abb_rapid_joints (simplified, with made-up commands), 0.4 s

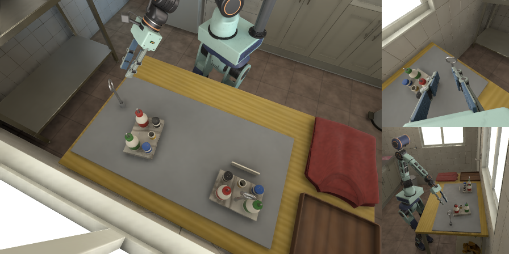R joints 32 6 32 130 -81 12 -91, 550 -57 256, 66 -16 -74, -24 -97 0, 40. Torso joints 420. Base. Camera 747 473 803, -32 -29 -90, -71 71 2
MoveAbsJ [32.0,6.5,31.5,130.4,-81.2,11.6,-91.3], v10, fine, tool0;
g_MoveTo 40.2;
Set_torso [420.2];
Set_base [0.0,0.0,0.0];

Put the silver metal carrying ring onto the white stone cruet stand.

MoveAbsJ [31.9,6.5,31.6,130.5,-81.2,11.7,-91.2], v100, fine, tool0;
Set_base [11.5,-31.9,0.0];
